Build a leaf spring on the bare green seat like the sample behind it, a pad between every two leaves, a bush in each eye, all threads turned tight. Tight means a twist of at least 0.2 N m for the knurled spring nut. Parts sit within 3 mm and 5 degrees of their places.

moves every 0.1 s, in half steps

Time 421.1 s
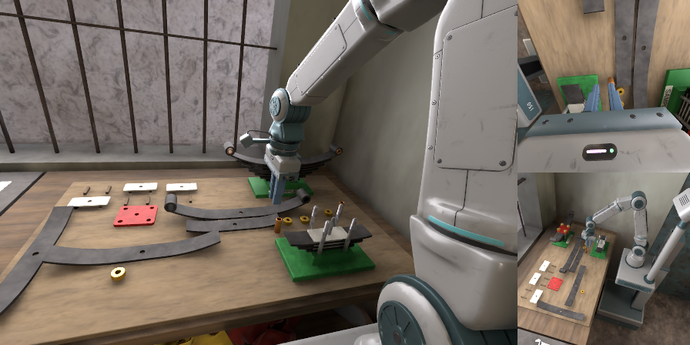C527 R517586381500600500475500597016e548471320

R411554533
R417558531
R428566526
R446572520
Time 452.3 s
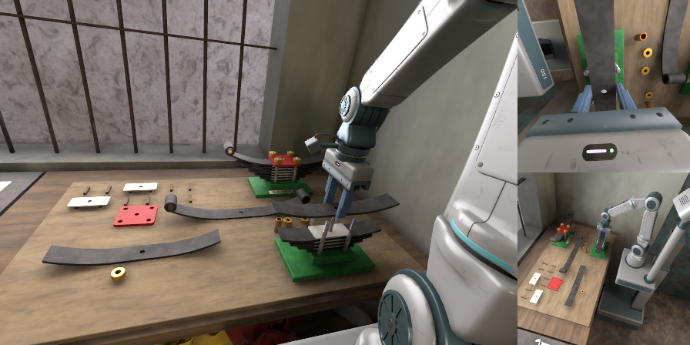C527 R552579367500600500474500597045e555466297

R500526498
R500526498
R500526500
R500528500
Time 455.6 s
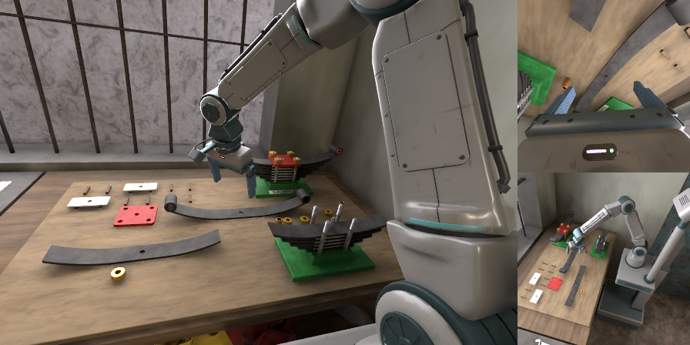C527 R490586395516596523417501555110e535480333

R392532547514464495500
R392532547512464495500
R394530548514464495500
R392530547514464497500
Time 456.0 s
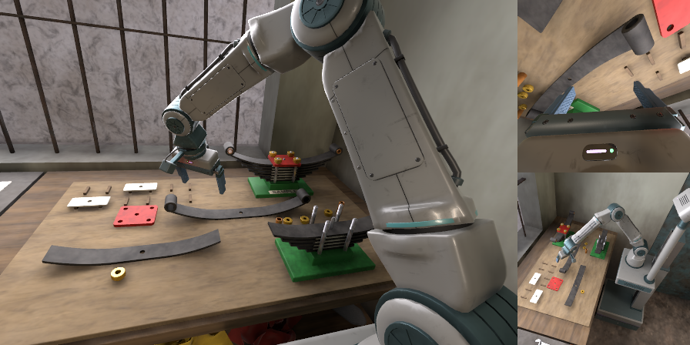C527 R467593405513593536406501533110e521491342

R392530547514464499500
R392530547514464499500
R392530547516466499500
R390530547516464499500
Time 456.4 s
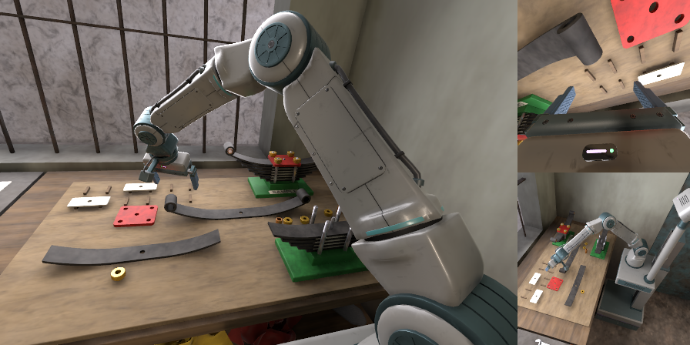C527 R445599414504588547400500509110e509504348

R392528547516464501500
R394528546514466501500
R404524540512470503500
R419522534512474503500
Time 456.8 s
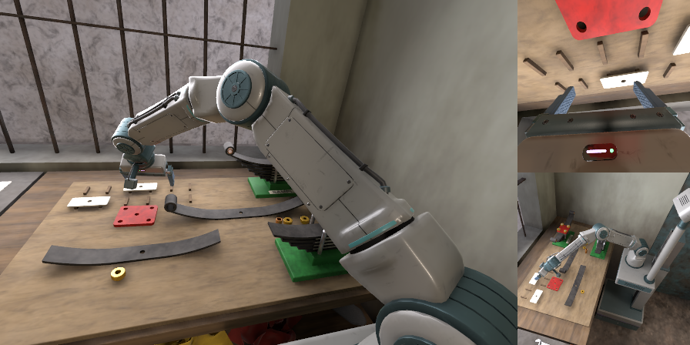C527 R424606423493584554401501485110e498520351

R442514527510480503500
R461508517506486502500
R479502512504492502500
R494500505
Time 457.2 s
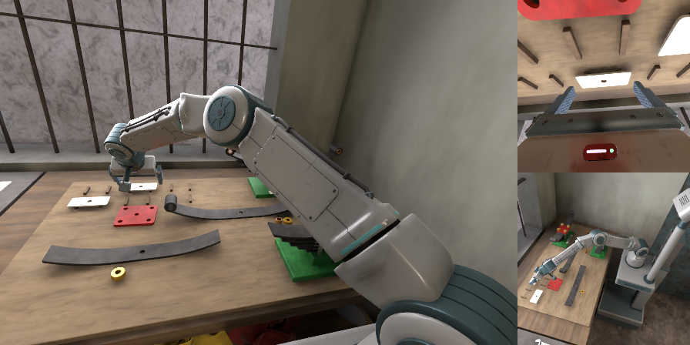C527 R414608427486581557403500475110e494528352

hold
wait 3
R500500500
hold
hold
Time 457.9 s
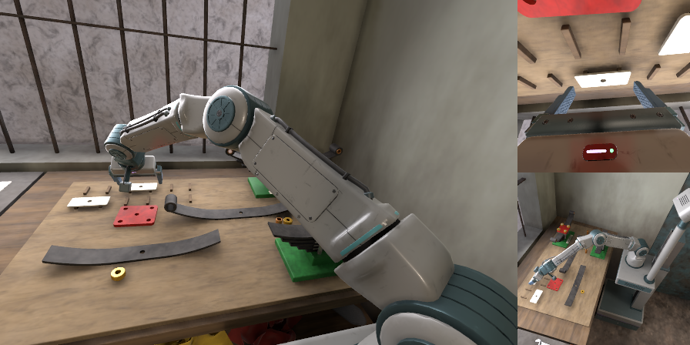C527 R414608428485581557403500475110e493528352

R500506500
R500512500
R500514500
R500510500
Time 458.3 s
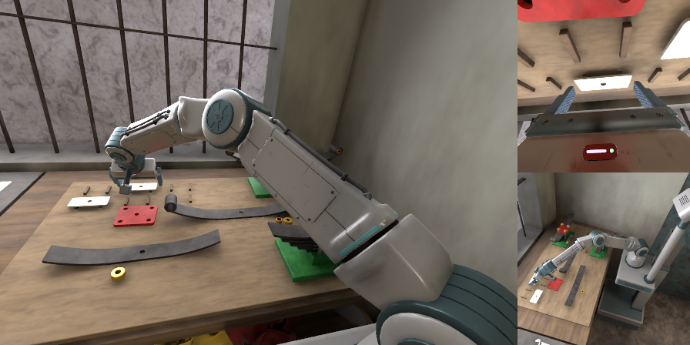C527 R414610428485581557403500475110e493530352

R500506500
hold
hold
R500498500500498500484
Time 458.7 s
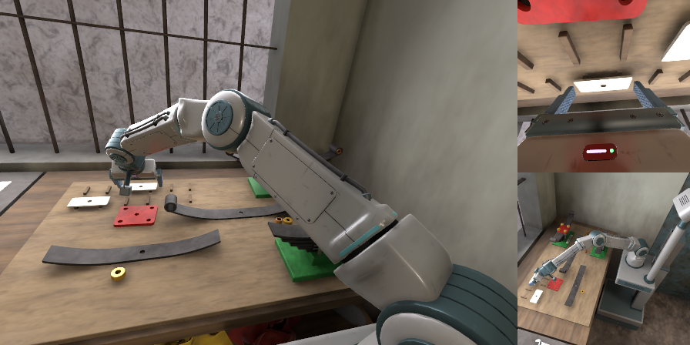C527 R414611428485581557403500475109e493530352

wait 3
R500500500500500500496
hold
hold
R502480498500502500500
R506460496500504500500
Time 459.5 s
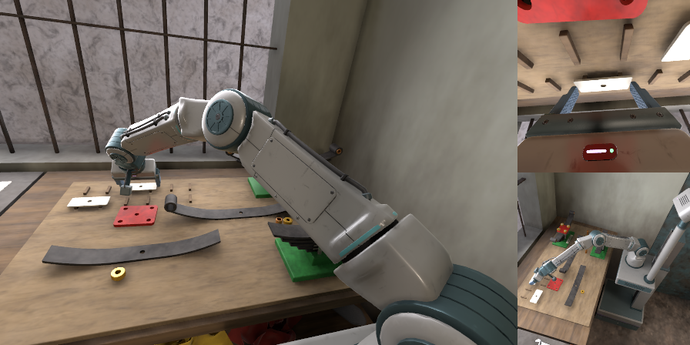C527 R414610428485581557403500474097e493529352

R521448494500512500500
R537452489500520500500
R551464484500530500500
R564476479500538500500
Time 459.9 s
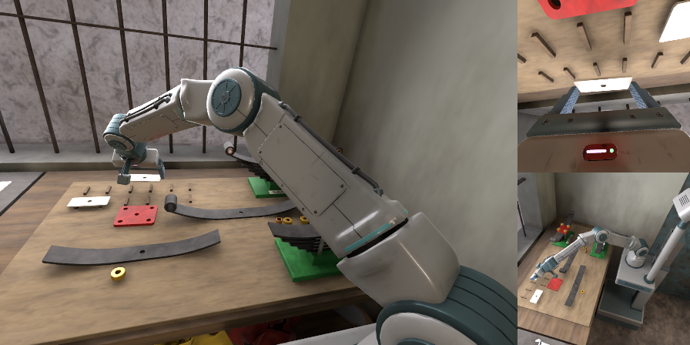C527 R421600426492581559401500487097e496520349

R568486477500540500500
R568486477498540500500
R568486477498540500500
R568486477500542498500
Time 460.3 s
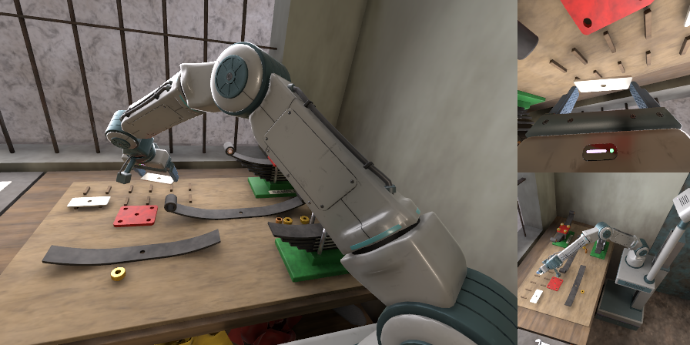C527 R434597421508581558401499515097e498512345

R568486475500540498500
R568486475500540498500
R568484475500540500500e516476495
R566486475498540500500e516478497
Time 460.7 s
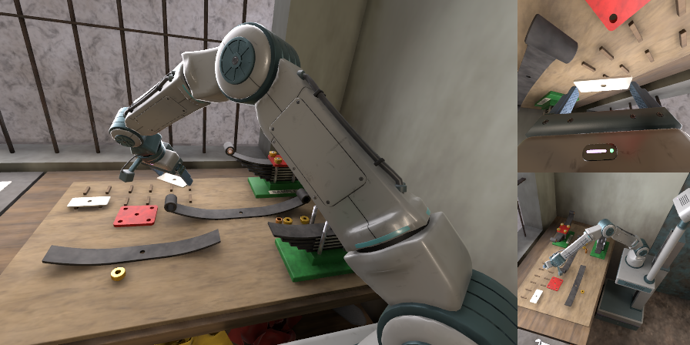C527 R448595415525581554409500543097e500506343

R566486475498540500500e514478495
R568486473498540500500e513480493
R566486473500542500500e517480493
R566486473500540498500
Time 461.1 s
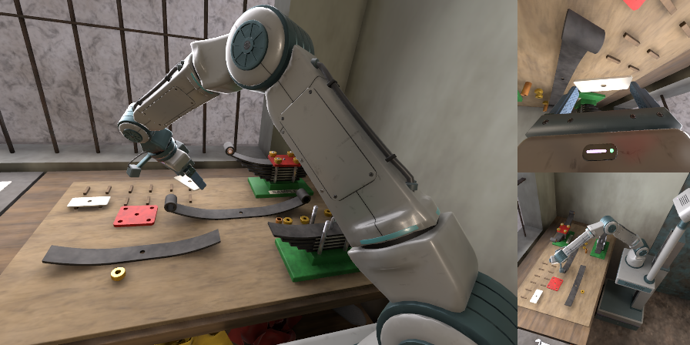C527 R461592410539581544425500566097e503502341

R566484475500540498500
R564486473500540500500
R564484473500540500500
R565486471498540500500
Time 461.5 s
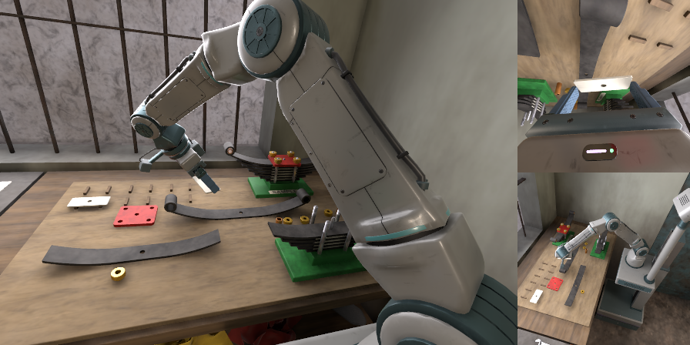C527 R475589404550581532447499585097e507497340

R564486473498540500500
R564486473500540500500
R565484471500540500500
R563484471498540500500
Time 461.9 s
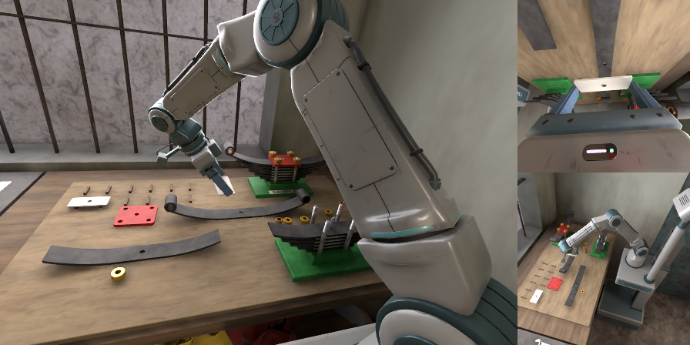C527 R488586398556581516473500596097e512493339

R562486473498540500500
R562488473500540498500
R563486471500540498500
R561484471500540500500
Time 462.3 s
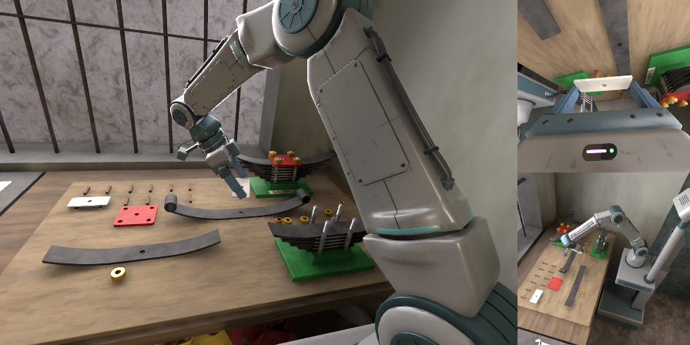C527 R500583392559581500501500600097e518489338

R560484473498540500500
R560486473498540500500
R560486473500540500500
R560484473500540500500
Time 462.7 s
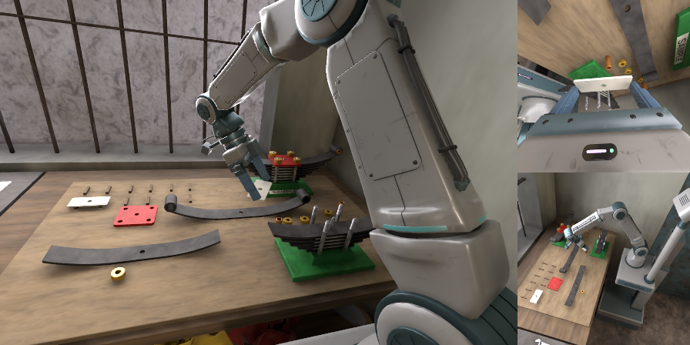C527 R512580386556581483529500596097e524485336

R559484471500540500500
R558486473500540500500
R558486473500540500500
R558486473498540500500
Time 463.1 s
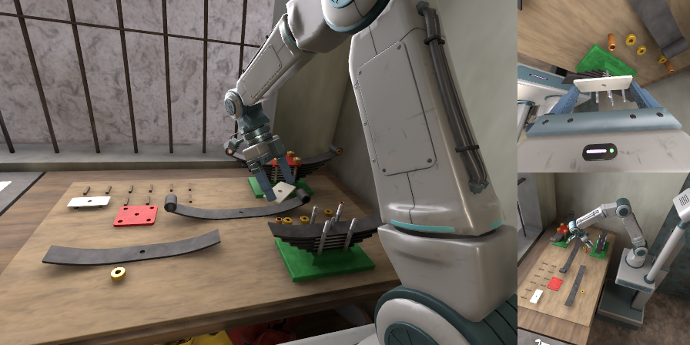C527 R524577380549581468555500584097e531481334

R556486472498540500500
R556484474500540500500
R558484473500540500500
R556484474500540500500
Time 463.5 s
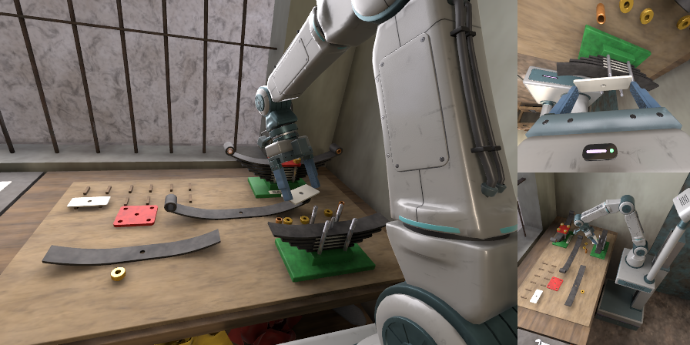C527 R536574374538581455576500565097e538477331

R556486474498540500500
R556486476500540500500
R554488476500538500500
R550490478500536500500
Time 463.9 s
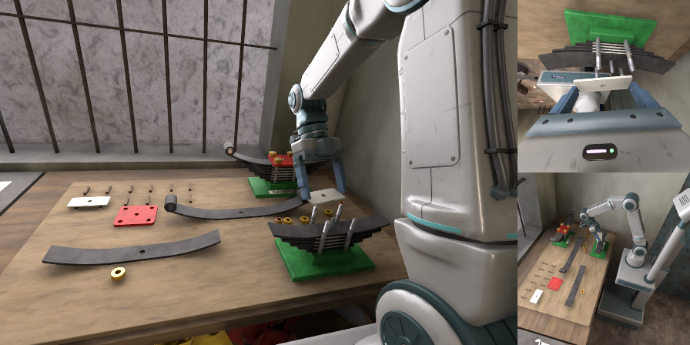C527 R547571369524581446591500541097e544475327

R540508481498528500500
R529526486498520498500
R517534493500510498500
R506528498
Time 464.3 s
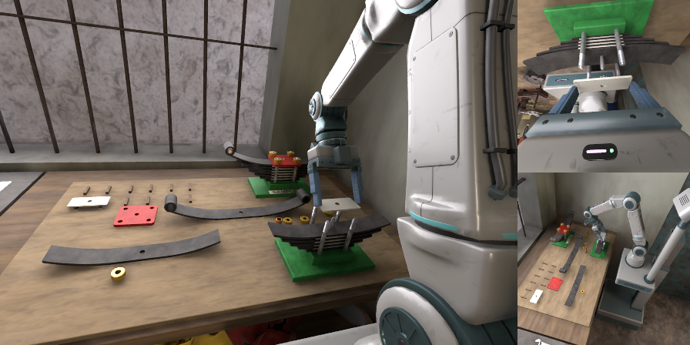C527 R554575366516580443596500526097e547475328

hold
R498504500500500500500
hold
R500500500
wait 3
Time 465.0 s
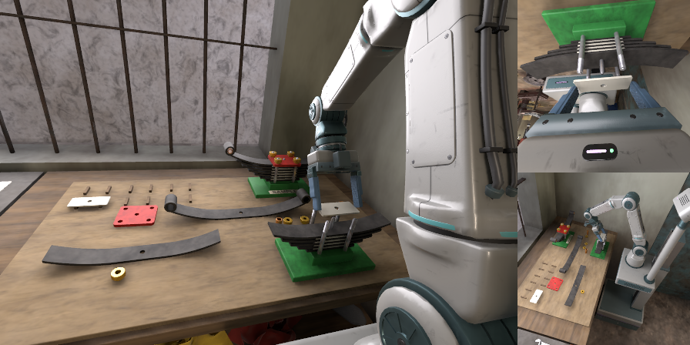C527 R554577366515581443597500526097e547475329

R500510500500500502500
R500520500
R500528500
R500528500
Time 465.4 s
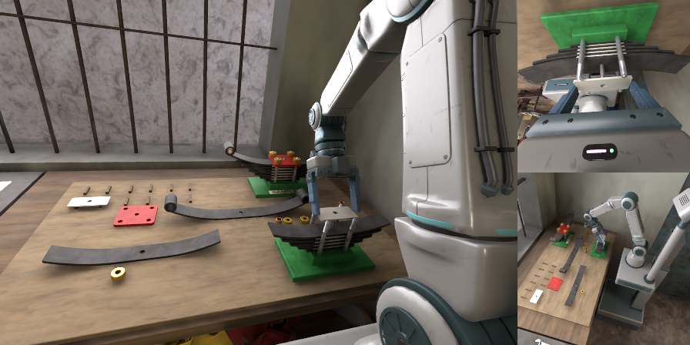C527 R554581366515581443597501526097e547476331

R500528500
R500528500
R500532500
R500536500
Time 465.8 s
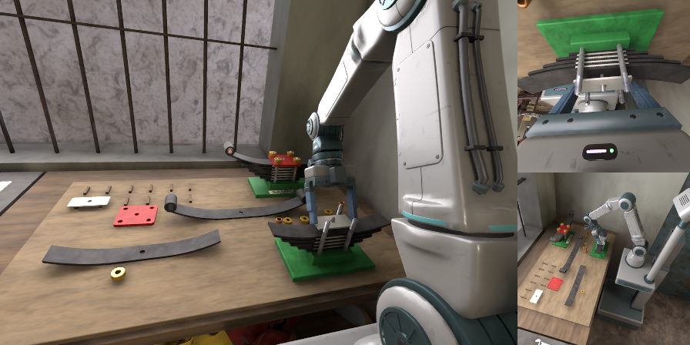C527 R554587366515581443597501526097e546478335

R500530500
R500520500
R500510500
hold
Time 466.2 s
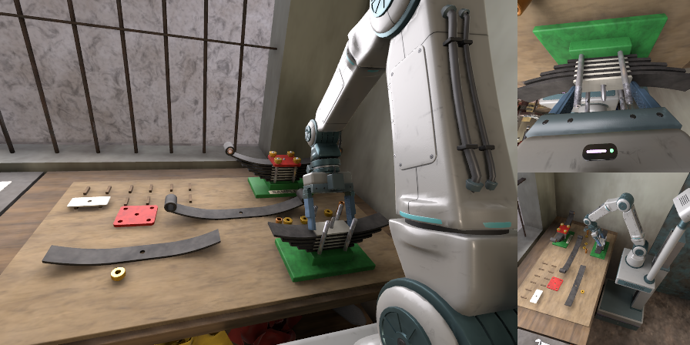C527 R554591366515581443597500526097e545480337

hold
R500500500500500500500
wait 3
R500500500500500500510
R500500500500500500508
hold
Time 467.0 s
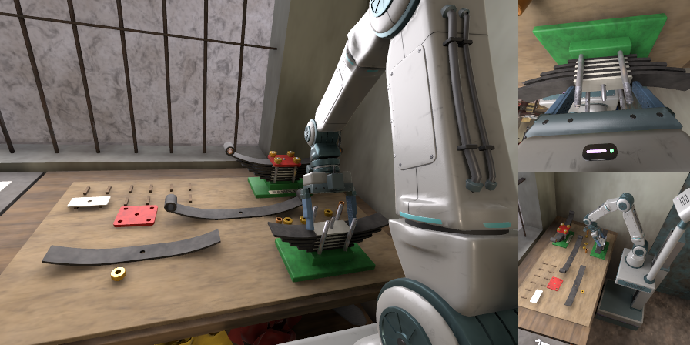C527 R554591366516581443597500526105e545480337

hold
R500494500500500502500
R500476500
R498452500
R492426499502498502500
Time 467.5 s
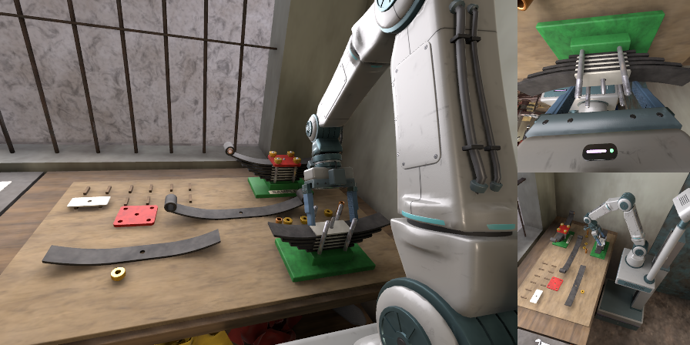C527 R554586366515581443597501526105e546478334

R478414498504490502500
R456420494508480503500
R434444493510472503500
R422480494512466505500
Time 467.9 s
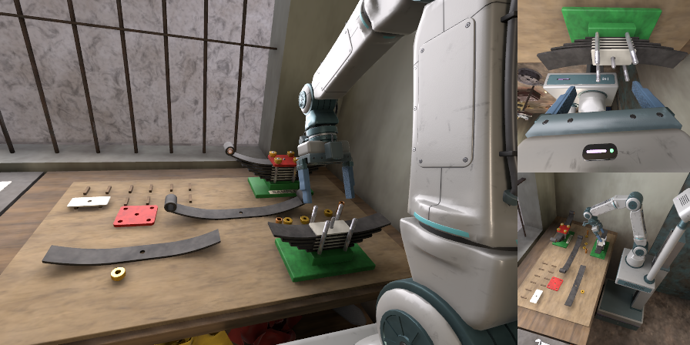C527 R545571365520584450593501538105e546472322

R418508493511464507500
R416524493511464507500
R416530493511464509460
R416532493511464509460
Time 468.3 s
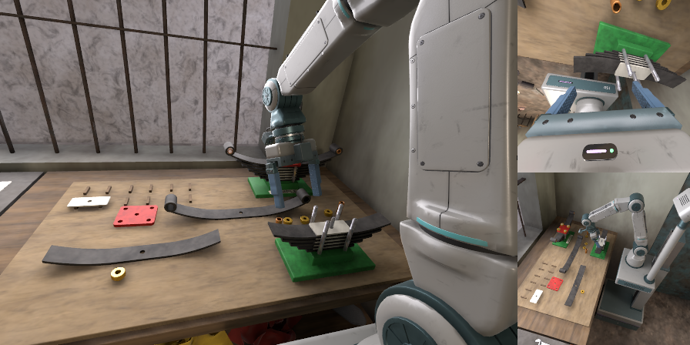C527 R528574364527589463580501560100e541472319

R416532493511464511460
R414532493511464511488
R412532493509464511500
R412530495509464513500
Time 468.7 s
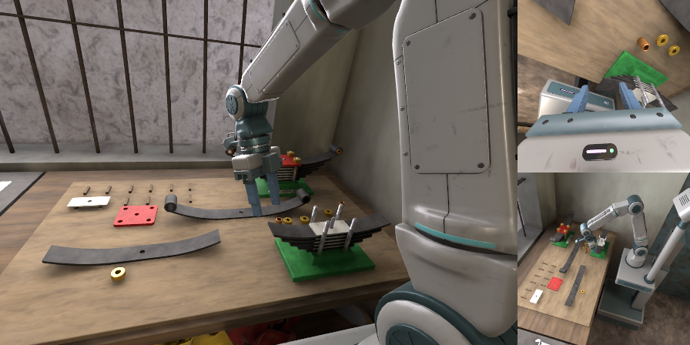C527 R511581363529593477562500579057e535473319

R412530495509464513500
R414530493507466513500
R412530493505464512500
R412530493505464514500
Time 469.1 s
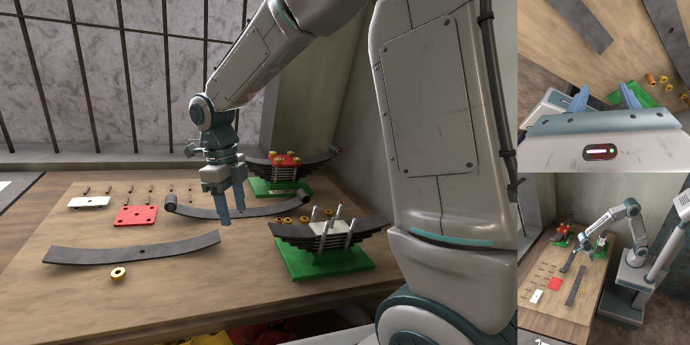C527 R493587362525596488540501592057e529476322

R410530491505464516500
R412530491505464514500
R410530491503464514500
R410530491503464516500
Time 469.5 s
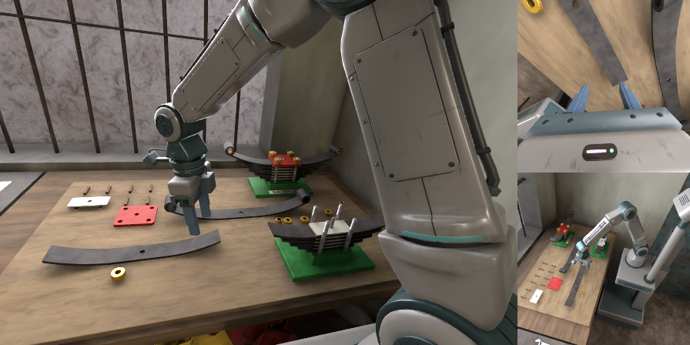C527 R474593361517598497515500599057e521480325

R410530491501464516500
R410530491501464516500
R411530489499464514500
R417530489499466514500
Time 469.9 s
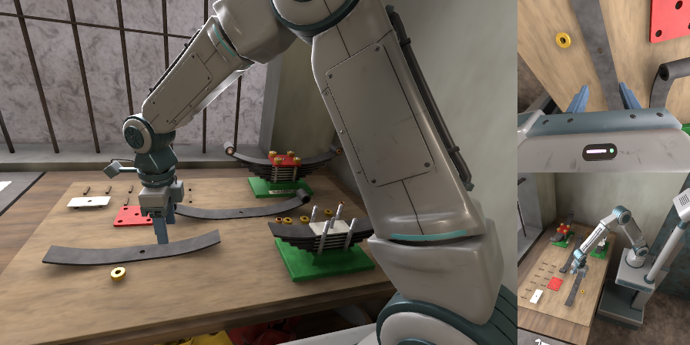C527 R456599359507600500489501599057e514486329

R427534490499472512500
R446544494499480510500
R466546495500486506500
R486538499
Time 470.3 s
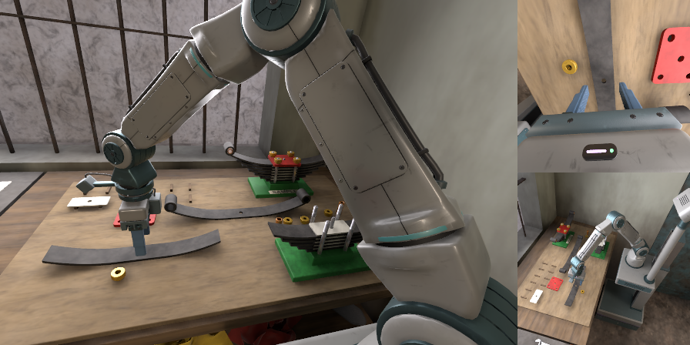C527 R444608358501600500473500596057e507493334

R496524500500498502500
hold
R502502500
hold
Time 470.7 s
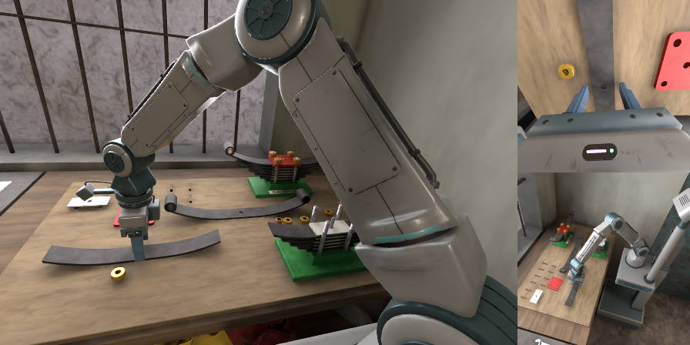C527 R443611358500600500472500596057e506494335

hold
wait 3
R500508500
R500514500
R500518500
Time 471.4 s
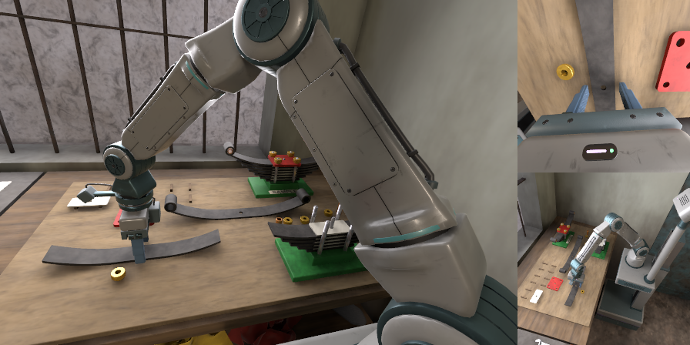C527 R443613358500600500473500596057e505495335

R500514500
hold
hold
hold
R500500500500500500476
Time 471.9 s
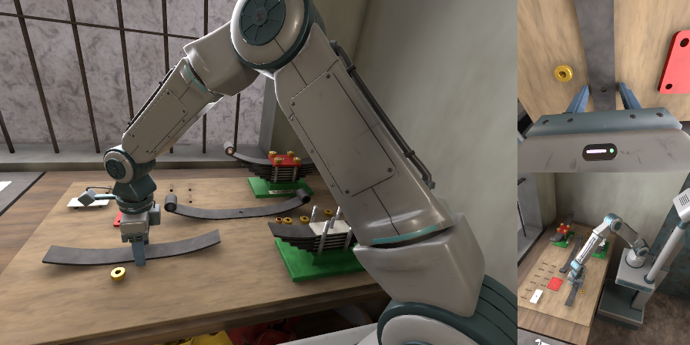C527 R443614358500600500473500596057e505496335

hold
hold
hold
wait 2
R500478500
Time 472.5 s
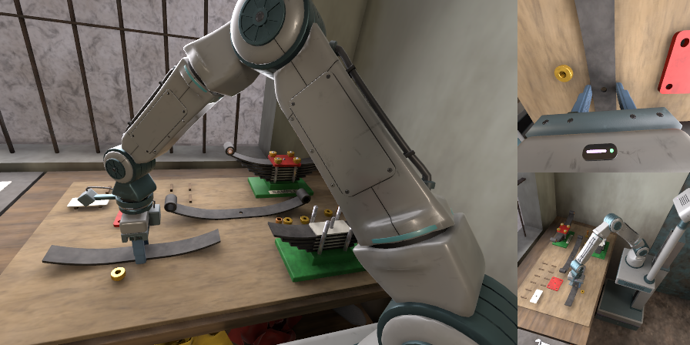C527 R444614358500600500473500596045e505496336

R502454500
R508418503
R522394502
R544390506
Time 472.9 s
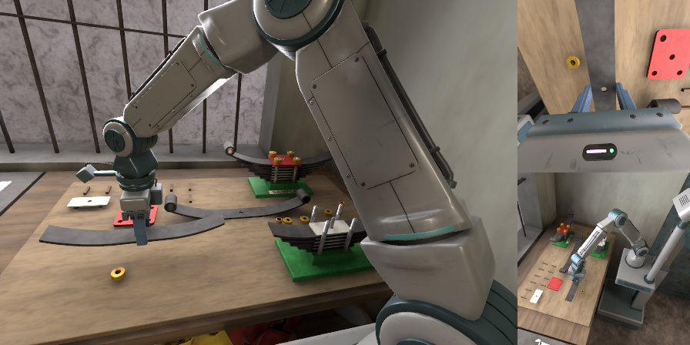C527 R446598358500600500472500596045e511489332

R568402505
R591424511
R605444511500502500500
R613464513
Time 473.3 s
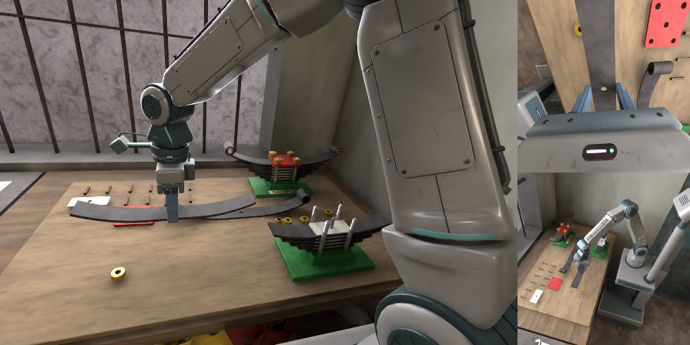C527 R465584360499600500473500596045e527477324

R617474513
R619478514
R619478512
R617476511
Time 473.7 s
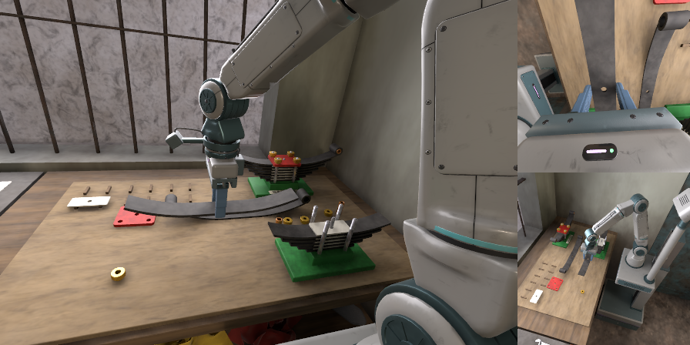C527 R489580362499600500473500596045e540470314

R617476511
R617478513
R619478514
R617478513500502498500
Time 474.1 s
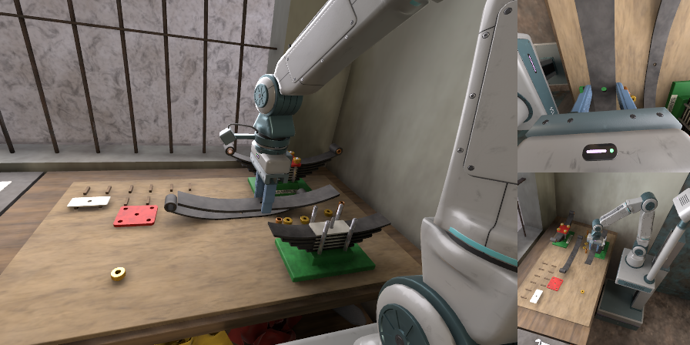C527 R513577364499600500473500596045e548467303

R617476511
R617478511
R617478513500502500500
R615478513
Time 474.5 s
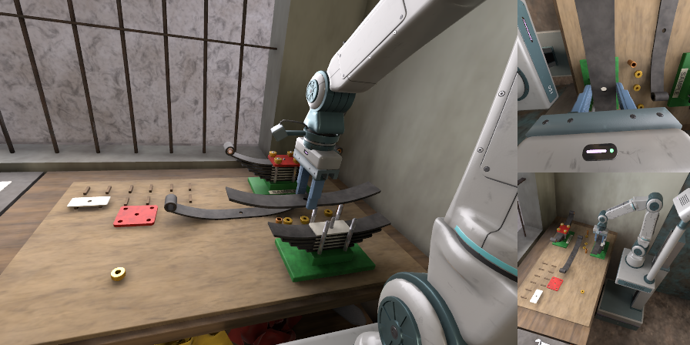C527 R536573366499600500474500596045e552465294

R607482513
R585500511
R561520509
R534528505
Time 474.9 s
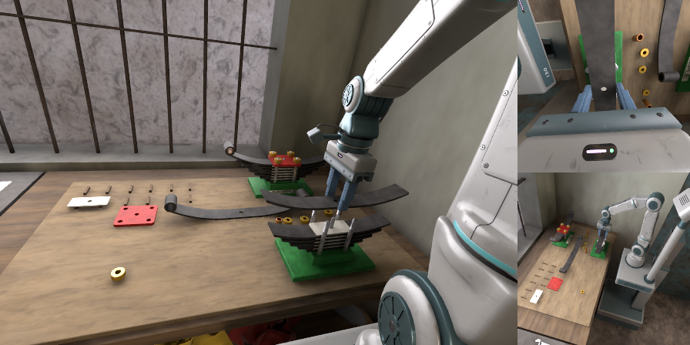C527 R553575367500600500474500597045e554465294

R514524501
R502512500
hold
hold
hold
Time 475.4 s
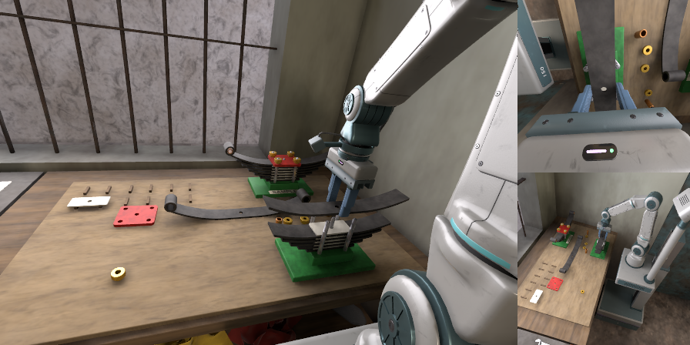C527 R553578367500600500474500597045e555465297

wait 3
R500498498
R498504498
R498510498
R500516500
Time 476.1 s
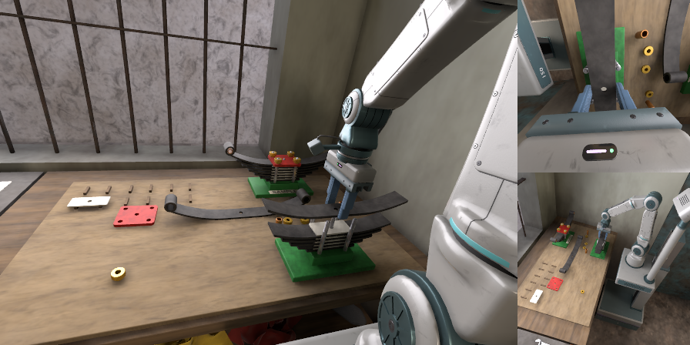C527 R553580367500600500474500597045e555466298

R500520500
R500520498
R500520498
R500522500
